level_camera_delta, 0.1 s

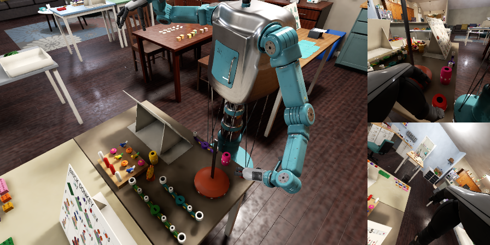R -260 302 1036, -24 97 -11, -88 -26 -41, 96, tips 15 -12 123, 21 106 124, 4 106 125. L 268 808 547, 5 77 64, 100 0 -8, 67, tips 15 -6 124, 21 -88 126, 4 -88 125. Base. Camera 1628, -2 67 74, 100 3 0

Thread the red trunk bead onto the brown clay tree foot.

R500500500t500500500 L500501500500500500499t500498500i500499499m500501500
